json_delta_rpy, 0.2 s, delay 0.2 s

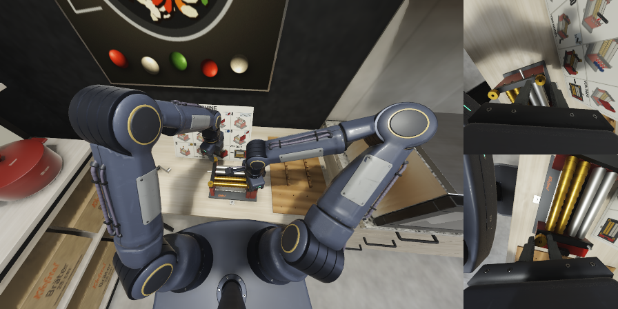R 306 -97 995, 0 0 -100, 98 21 0, 25. L 454 50 1007, 0 0 -100, 85 -53 0, 38. Base. Head -3 55. Camera 45 -5 1595, 57 -3 -82, -6 -100 0

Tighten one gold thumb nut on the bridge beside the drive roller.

{"right": {"position": {"x": -0.1, "y": -0.3, "z": -4.2}, "grip": 0.00}}
